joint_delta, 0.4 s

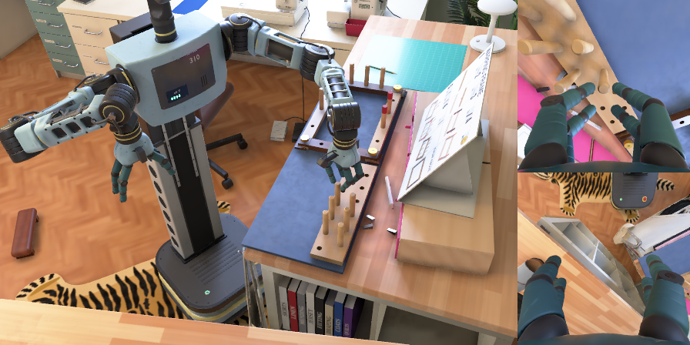R joints 115 69 -87 111 109 -111 -44, 401 -301 1218, 0 0 -100, 0 100 0, 112, tips 19 -66 131, 19 66 131, -19 66 131, -19 -66 131. L joints 80 25 -73 62 -104 96 -146, 595 175 1034, 0 0 -100, -100 1 0, 22, tips 19 19 131, 19 -19 131, -19 -19 131, -19 19 131. Torso joints 768. Base. Camera 1310 -572 2049, -61 40 -69, 62 78 -9

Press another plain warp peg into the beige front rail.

Rt500500500i500500500m500500500r500500500 L494500498499498492499478t500490498i500513497m500514497r500486497 B500500500
